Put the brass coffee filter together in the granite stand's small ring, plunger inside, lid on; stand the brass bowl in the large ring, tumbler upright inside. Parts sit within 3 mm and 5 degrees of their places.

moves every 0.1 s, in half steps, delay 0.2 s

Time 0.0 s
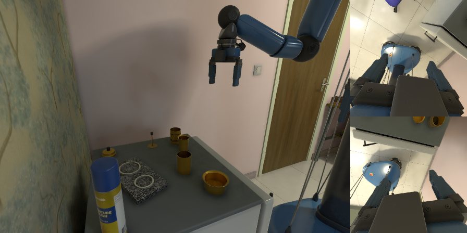C518 R543525420500600500431500572094e619491425 L598534330500600500431500572094e677486343

hold
B501497500
B502490498
B504481496
B507471495
B509462494
B511454492
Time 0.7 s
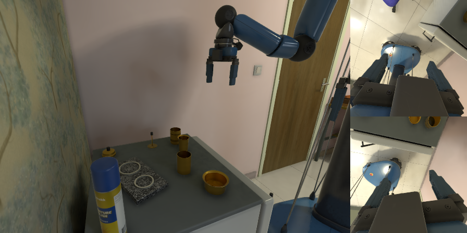C518 R538524425499600500432499573094e612491430 L592534335500600500432499573094e669486347

B512449491
B513445490
B513443490
B513442490
B513441490
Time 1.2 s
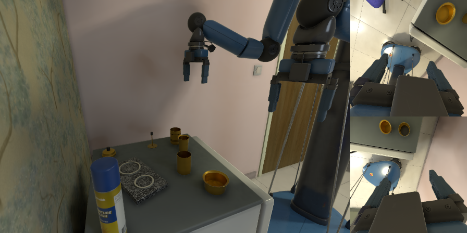C518 R513525447500600500434500575094e589491449 L564534355500600500434500575094e643486364

B513443490
B512447490
B511452491
B510458492
B508467494
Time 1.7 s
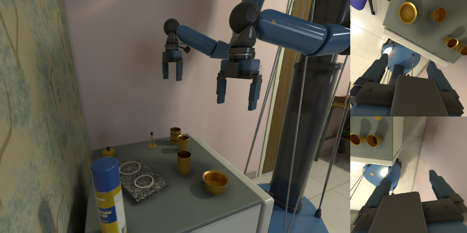C518 R488525472500600500437500578094e564491470 L536534378500600500437500578094e615486384

B505476496
B503484497
hold
R505496497
hold
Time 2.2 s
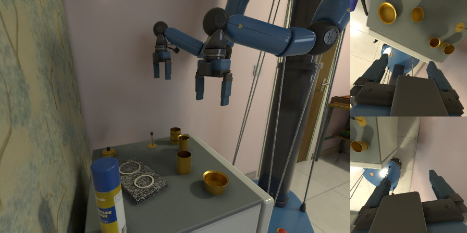C518 R479525482500600500438500579094e555491479 L525534388500600500438500579094e605486392

hold
hold
hold
R502502488498494502484 L494498499497504504484
R510500469495488505500 L489494492495508507500
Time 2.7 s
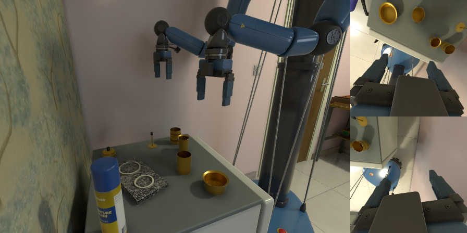C518 R480525481500600500438500579094e555491479 L526534387500600500438500579094e605486391

R519496447492482509500 L485490485491512513500
R525496427489476512500 L480486480488516518500
R527496418487470514500 L476486477486520522500
R527498418485470513500 L474486478486522522500
R526498420484470511500 L471484480487520522500
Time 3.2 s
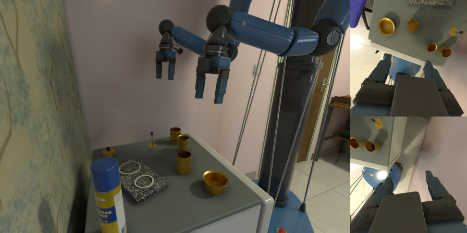C518 R484524465492599491424499565078e564493477 L521531382486599492449500586078e607487392

R526498420482470509500 L469484482489520522500
R526498420482470509500 L471484480489520524500
R527498418482470509500 L471484480491520525500
R529498418482472507500 L473484480493520523500
R528496422483472505500 L475484483493520523500
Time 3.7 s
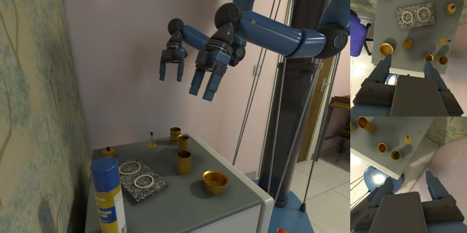C518 R492524443488595472409500541078e572493478 L512527377462592487468500595078e613489391

R522498441485478503500 L480486488494514519500
R514500462489486502500 L487492493498508512500
R506500481496494501500 L493496496499504506500
hold
hold
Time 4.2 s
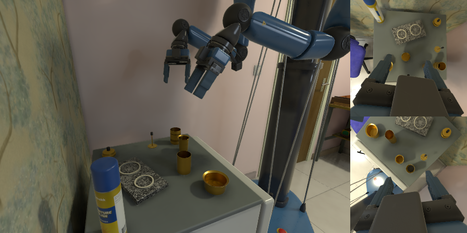C518 R497523428490591461403500524078e574493478 L508524374448585489479500598078e616490390

R500498502
hold
hold
L502500500
R502498500
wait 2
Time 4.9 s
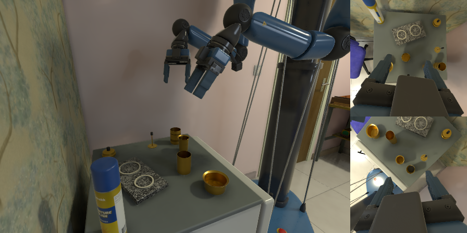C518 R497523428490591461403500524078e574493478 L508524374448585488479500598078e616490390

hold
R500504500 L500502500
R500512500e500510500 L500510500e500510500
R500522500e500524500 L500522500e500524500
R500532500e500536500 L500532500e500536500
R500542500e500540500 L500542500e500540500
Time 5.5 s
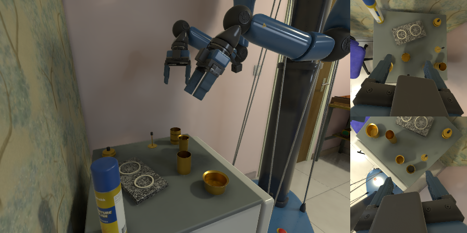C518 R497526428490591461403500524078e574496478 L508527374448585488479500598078e616492390

R500550500e504540501 L500550500e502542500
R500548500e504540501 L500550500e502540500
R500538500e500540500 L502540500e500540500
R500538500e500540500 L502538500e500540500
R500538500e500540500 L500538500e500540500
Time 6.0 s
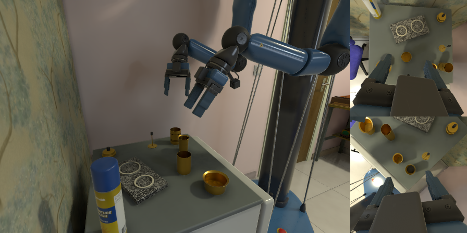C518 R497539428490591461403500524078e574507479 L508540374448585488479500598078e616504391

R500538500e500540500 L500538500e498540500
R500538500e500540500 L500538500e500540500
R500540500e500540500 L500540500e500540500
R500540500e500540500 L500540500e500540500
R500538500e500540500 L502538500e500540500
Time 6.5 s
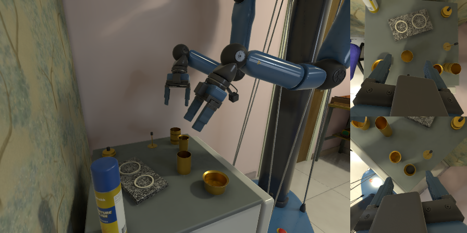C518 R497550428490591461403500524078e574518478 L508551374448585488479500598078e616515390

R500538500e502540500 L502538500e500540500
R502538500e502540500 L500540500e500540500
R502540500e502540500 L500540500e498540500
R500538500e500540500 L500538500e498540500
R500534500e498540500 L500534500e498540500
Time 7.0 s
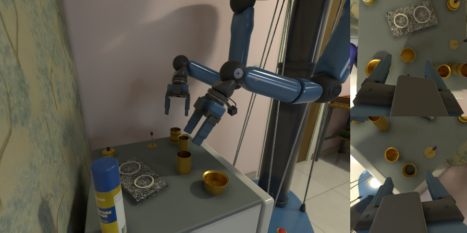C518 R497561428490591461403500524078e575529479 L508562374448585488479500598078e616526390

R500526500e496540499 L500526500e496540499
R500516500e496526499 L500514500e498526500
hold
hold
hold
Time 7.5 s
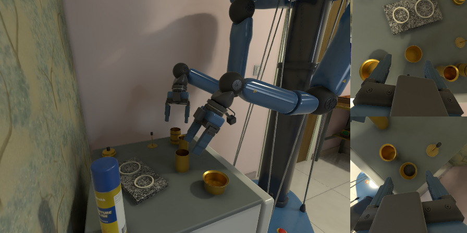C518 R497567428490591461403500524078e574537478 L508568374448585488479500598078e616534390

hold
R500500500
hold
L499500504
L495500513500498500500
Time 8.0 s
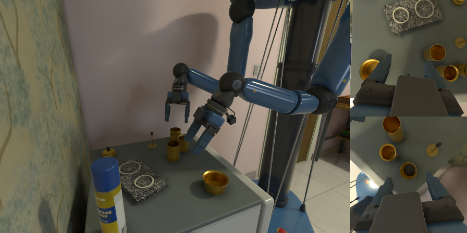C518 R497567428490591461403500524078e574537478 L508568374448585488479500598078e616534390

L486500528500492500500
L476500548500486500500
L471500562500482500500
L471498566500482500500
L474498558500484500500
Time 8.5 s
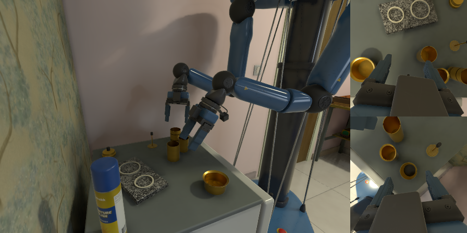C518 R497567428490591461403500524078e574537478 L503568384450585483469500595078e611532394

L482498541502488500500
L489500524502492500500
L496500509
hold
hold
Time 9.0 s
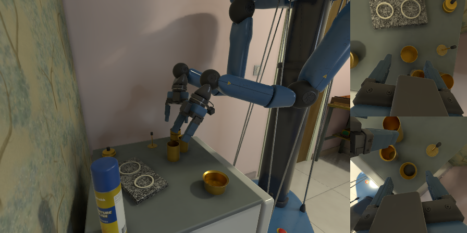C518 R497567428490591461403500524078e574537478 L499568394452585479460500591078e606530397

L489520496
L475540491
L472548488
L474546487500500500460
L484530491500500500460
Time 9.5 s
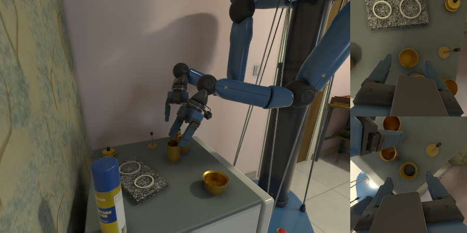C518 R497567428490591461403500524078e574537478 L494575392452585479460500592078e602529397

L493514496500500500460
hold
L500500500500500500460
L500498500500500500460
L500500500500500500490
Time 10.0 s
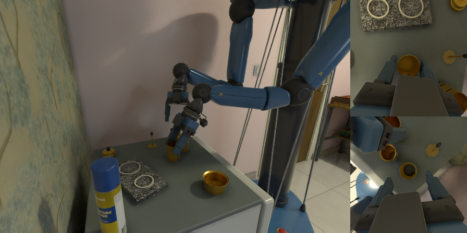C518 R497567428490591461403500524078e574537478 L492580391452585479460500592046e600527397

L500500500500500500490
L502500500500500500490
hold
hold
hold
hold
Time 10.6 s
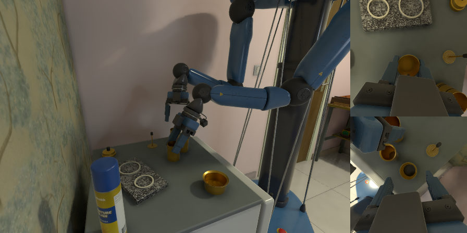C518 R497567428490591461403500524078e574537478 L492580391452585479460500592046e600528397

L498482500
L495464495
L482456470500504500500
L467458442500506500500
L456470424500508500500
L452484415500508500500
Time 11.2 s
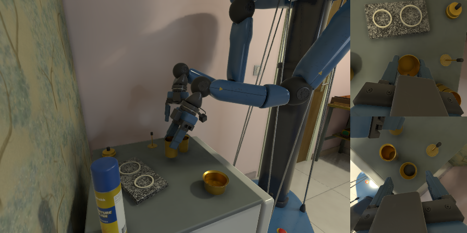C518 R497567429490591461403500524078e574537478 L488571384451585480462500593046e596526394

L448492412500510502500
L448492412500510502500
L453496417498508500500
L460502427498508500500
L474516454
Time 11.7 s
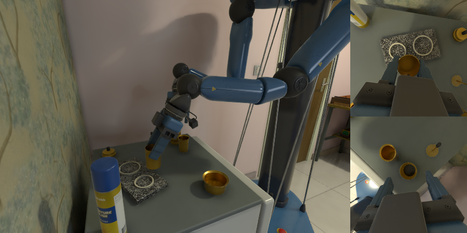C518 R497567428490591461403500524078e574537478 L474569360450585484470500596046e582515383

L490526480
L499520496
hold
hold
hold
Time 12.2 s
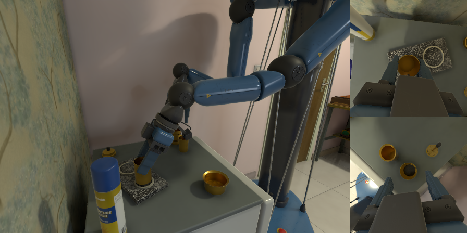C518 R497567428490591461403500524078e574537478 L470573354449585485472500596046e577510379

L502504502
L502508502
L500510500
L500510500
L500506500
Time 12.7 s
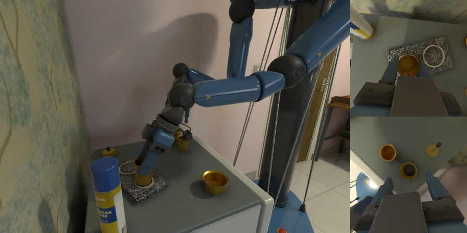C518 R497567428490591461403500524078e574537478 L470575354449585485472500596046e577509380

L500504500
L500502500
hold
hold
L500502500500502500520
hold
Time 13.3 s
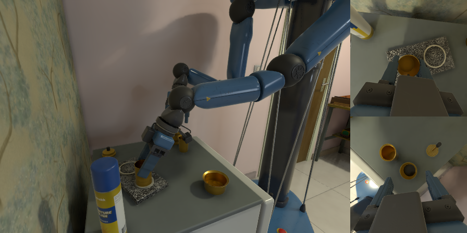C518 R497567428490591461403500524078e574537478 L470576354449585485472500596046e576509379

L502502500500500500500
hold
hold
hold
hold
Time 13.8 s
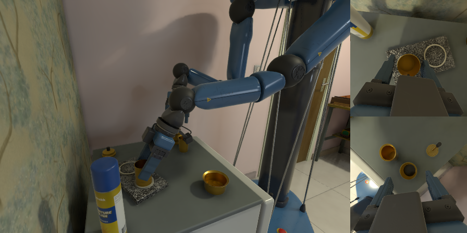C518 R497567428490591461403500524078e574537478 L470577354449585486473500596066e577509379

hold
R498520489500508500500 L508484502
R496542479500514502500 L520466504
R497550475500510502500 L538448502500498500500
R496546479500504500460 L552432494500496500528
R497532485500500500460 L561436471500492500500
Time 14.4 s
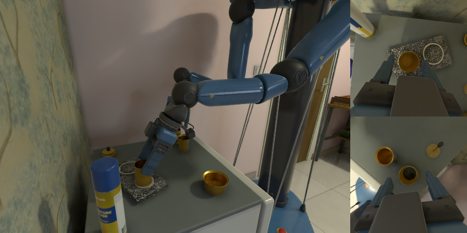C518 R496575425487591461405500531078e575537479 L475570354449585485472500596066e583515381

R497514493500500500460 L565446450500486500500
R498504498 L569454438500484498500
R498500500500500500460 L570454436500484498500
R500500500500500500460 L568454434500484500500
R500498500500500500490 L568454434500484500500
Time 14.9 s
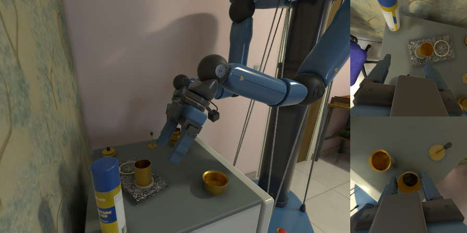C518 R495579423488591461405500531046e574537479 L493554342451585479461500592094e595524378

R502498500500500500490 L568454436500484500500
R500498500500500502490 L565456441500486500500
L550468455500488498500
L533480470500492498500
L515490485
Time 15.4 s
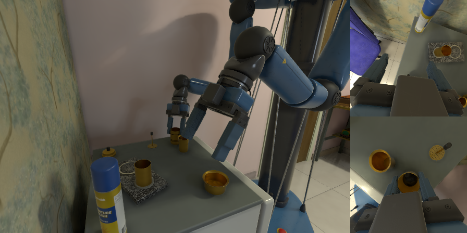C518 R495579422487591461405500531046e575537479 L510542326454585473449500586094e602526374

L503496495
hold
hold
hold
hold
R500482500
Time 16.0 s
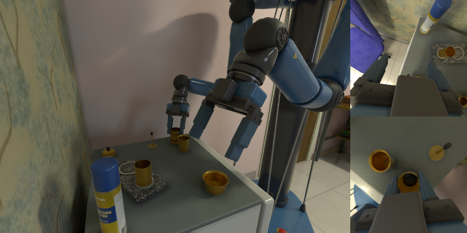C518 R495579423487591461405500531046e575537479 L512541324455585473448500585094e602526373

R497464495
R481452474500502500500
R465448448500506498500
R453456429500508498500
R447470420500510500500
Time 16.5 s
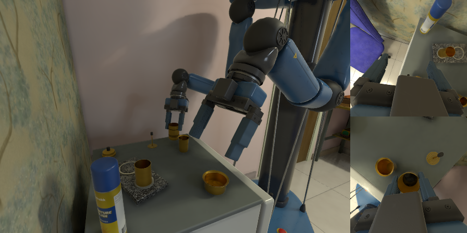C518 R491570417486591462406500533046e567537475 L512541324455585473448500585094e602526373

R447476416498512502500
R452474415498510502500
R458474412500510500500
R463474407500512500500
R472474405500512500500
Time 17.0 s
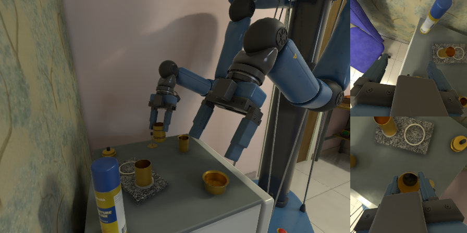C518 R477563393483591463410500543046e549532460 L512541324455585473448500585094e602526373

R482474405500510500500
R489474404498510502500
R493476403498510502500
R494480405500510500500
R496488416500508500500
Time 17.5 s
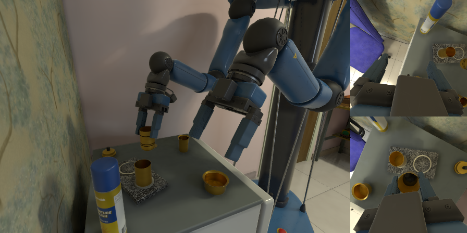C518 R472556366479591465415500552046e539522442 L512541324455585473448500585094e602526373

R498508447498506500500
R498524477
R498518498
R500504502
hold
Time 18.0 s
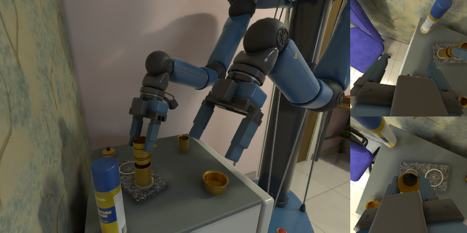C518 R471558353478591466417501556046e536515433 L512541324455585473448500585094e602526373

hold
R500506502
R498512502
R500516502
R500518502
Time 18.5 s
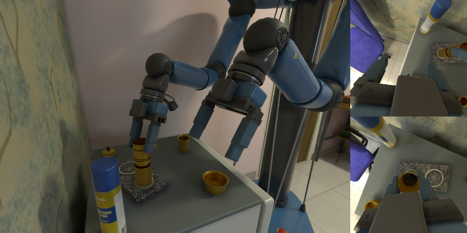C518 R471560353478591466417501556046e536516434 L512541324455585473448500585094e602526373

R502520500
R502526502502500500500
R502526502
R500522502
R500514502
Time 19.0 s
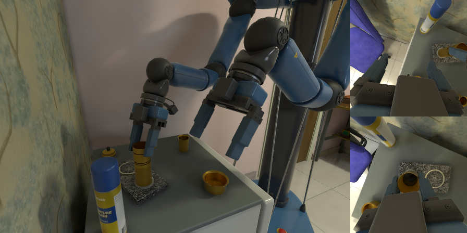C518 R471562353477591465417500556046e536516434 L513541324455585473448500585094e602526373

R500504502
R502502502
hold
hold
R502502502500500500520
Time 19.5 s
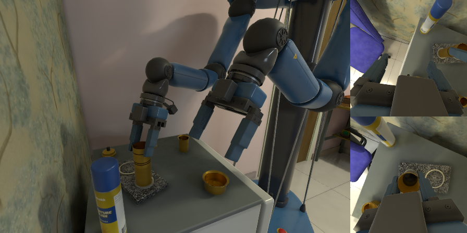C518 R471562353477591466417500556046e536516434 L512541324455585473448500585094e602526373

hold
hold
hold
hold
hold
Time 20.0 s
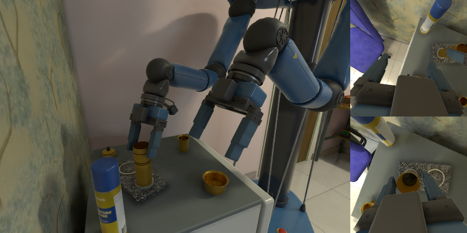C518 R471562353477591466417500556066e536516434 L512541324455585473448500585094e602526373

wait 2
R503484505
R507468514
R512450531500502500500
R515444548500506500475
R510470571500512500500
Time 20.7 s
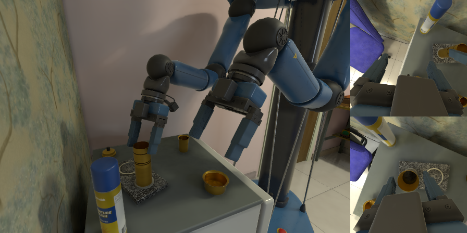C518 R472558356477591466417500556066e538518436 L512541324455585473448500585094e602526373

R504502591498516502500
R501518598498518502500
R499522598498520502500
R499522598498520502500
R499522596500520502500
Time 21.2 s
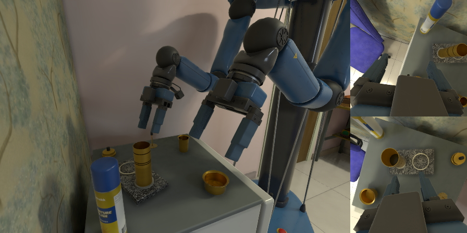C518 R474554378472590468425500567041e546528451 L512541324455585473448500585094e602526373

R499524596500520502500
R499524598499520504500
R497522595499518504500
R499520587500518502500
R499514567500514502500
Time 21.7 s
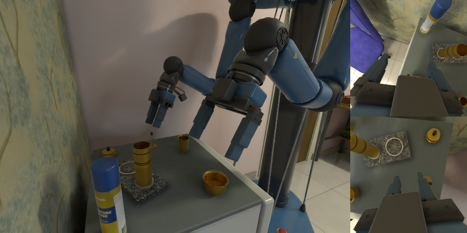C518 R474560405464589472439500580041e557535467 L512541324455585473448500585094e602526373

R500510543500508502500
R500504520500504500500
R501502506500502500500
hold
hold
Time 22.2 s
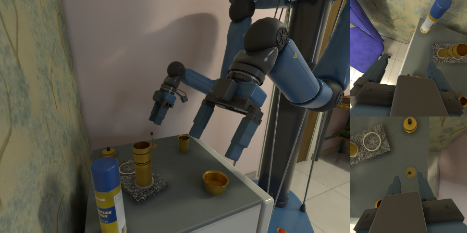C518 R474563418460588475447500585041e562536472 L512541324455585473448500585094e602526373

R489520494
R480540488
R478548486
R478548486500500500460
R485532491
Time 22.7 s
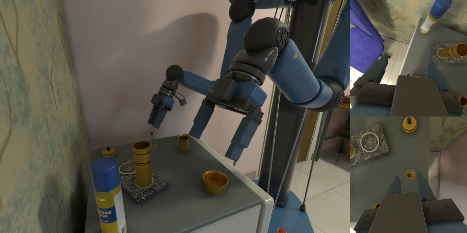C518 R471569417460588475447500585041e561536470 L512541324455585473448500585094e602526373

R495512497
R500502500
R500500500
hold
hold
